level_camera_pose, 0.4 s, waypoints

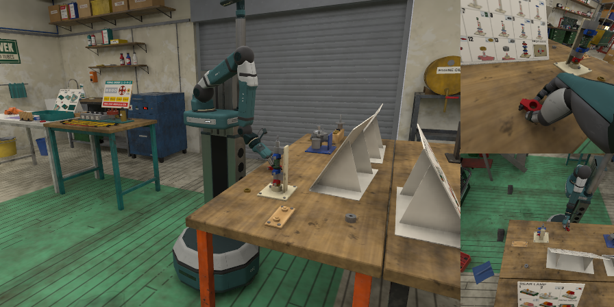R 211 455 1432, 52 85 11, 21 0 -98, 13, tips 15 28 125, 15 68 126, 6 43 74. Base. Camera 471, -1 26 97, 100 2 0
R553614608552585511521500402013t500500500i500500500m500500500 B500500500

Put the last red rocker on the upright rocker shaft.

R553614608552585511521500402000t501520493i502481494m500500497
